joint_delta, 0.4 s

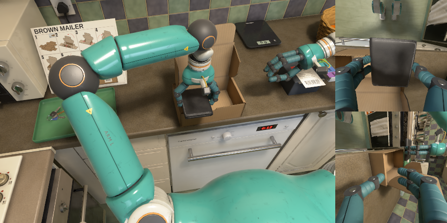R joints 132 102 -96 105 -16 67 107, 447 -203 1105, -2 87 -50, -2 50 87, 27, tips 0 -22 145, 12 22 147, -12 22 147. L joints 156 57 -97 105 -50 86 165, 405 57 1079, 0 1 -100, -1 100 1, 81, tips 0 51 145, 12 -47 147, -12 -48 147. Torso joints 391. Base. Camera -45 184 1617, 62 -5 -79, -14 -99 -5

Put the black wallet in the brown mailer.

R501501501502499499502501t500500500i500500499m500500500 L471381500349492506482485t500466495i500527496m500527496 B500500500
